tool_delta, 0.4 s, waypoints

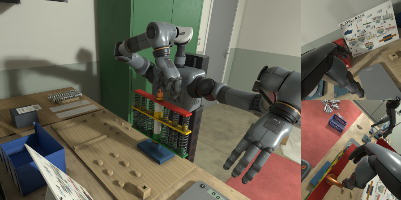R 75 254 726, -19 96 21, 68 28 -68, 59, tips 14 9 123, 27 85 125, 6 85 124, -13 40 67. L 254 314 416, -20 96 17, 66 0 75, 96, tips 17 13 122, 29 -106 123, 6 -107 125, -18 -107 121. Camera 1486, 2 38 93, 100 -6 0

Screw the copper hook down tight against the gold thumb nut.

R523459508467495472501t504499500i500501500m500500500r500500500 L503500499500500500500
